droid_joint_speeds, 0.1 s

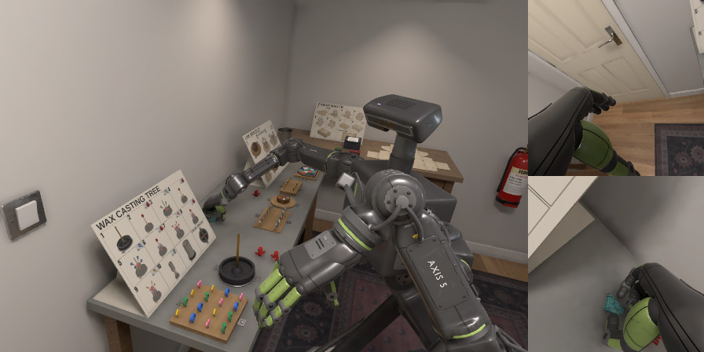R joints 83 69 -104 95 45 -57 71, 517 -449 1, -4 -10 -99, 90 -44 1, 15, tips 17 26 106, 17 68 108, 6 44 74, -10 40 66, -22 39 59. L joints 83 67 -30 104 78 -110 26, 427 389 360, 1 0 -100, -100 -1 -1, 96, tips 15 12 123, 21 -106 124, 4 -106 125, -13 -107 122, -28 -104 102. Torso joints 418. Base. Camera 574 741 736, -20 -90 -40, -98 19 7

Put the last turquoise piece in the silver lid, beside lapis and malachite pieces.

[-0.01, -0.03, -0.06, -0.02, -0.04, 0.04, 0.07, 0.85, 0.000, 0.000, 0.000, 0.000, 0.000, 0.000, 0.000, 0.000, 0.000, 0.000, 0.000, 0.000, 0.000, 0.000, 0.000, 0.00, 0.00, 0.00, 0.01, 0.00, 0.00, 0.00, 0.00, 0.000, 0.000, 0.000, 0.000, 0.000, 0.000, 0.000, 0.000, 0.000, 0.000, 0.000, 0.000, 0.000, 0.000, 0.000, 0.001, 0.000, 0.000, 0.00]
